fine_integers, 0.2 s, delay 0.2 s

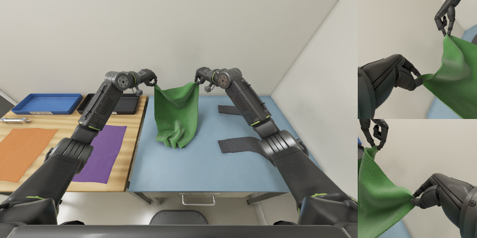R 704 -91 449, 42 25 -87, 72 49 49, 0, tips 12 30 105, 15 43 106, 6 38 52, -8 36 47, -18 35 42. L 688 126 448, 43 -26 -87, -67 54 -50, 0, tips 12 -33 103, 14 -46 104, 5 -38 53, -9 -36 47, -18 -35 43. Base. Head 0 50. Camera 132 0 834, 64 0 -77, 0 -100 0
70410,-9139,44861,13322,24795,6345,0,1225,2980,10492,1453,4346,10562,567,3822,5222,-811,3614,4682,-1835,3513,4235,68769,12562,44781,-12254,25046,-6286,0,1227,-3312,10277,1408,-4648,10383,527,-3799,5289,-883,-3589,4680,-1839,-3524,4266,0,0,0,7,8740

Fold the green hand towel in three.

71831,-10930,54882,13898,23146,7778,19,1463,4786,9818,1725,2748,9884,567,3824,5214,-817,3628,4666,-1808,3516,4230,71142,12094,54892,-13823,23222,-7827,0,1397,-4272,9919,1571,-3621,9959,523,-3803,5285,-900,-3609,4653,-1807,-3523,4265,21,1,2,7,8737
